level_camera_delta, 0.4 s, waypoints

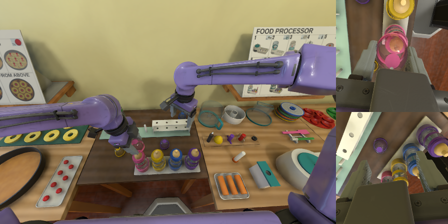R 59 388 317, 0 100 1, 74 0 -67, 78. L -128 419 207, 23 97 1, -4 2 -100, 50. Base. Camera 641, 0 74 68, 100 0 0

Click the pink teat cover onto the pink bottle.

R500501500 L496514486498504500491 B500500501
